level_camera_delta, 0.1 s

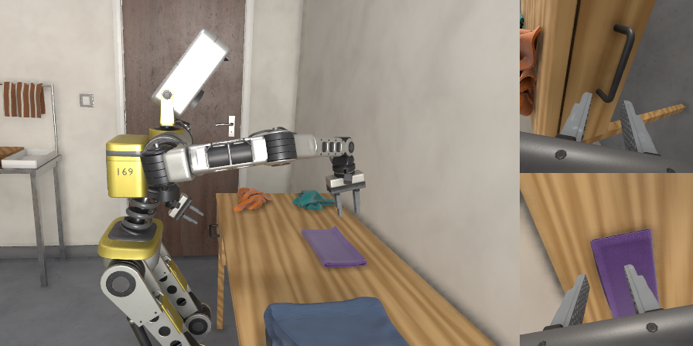R 302 401 1177, 21 98 3, -97 21 -15, 45. L -248 634 1662, 80 57 19, -55 82 -13, 36. Base. Camera 1363, 1 24 97, 100 -5 0

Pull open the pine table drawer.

R500500500 L500516478 B500500500
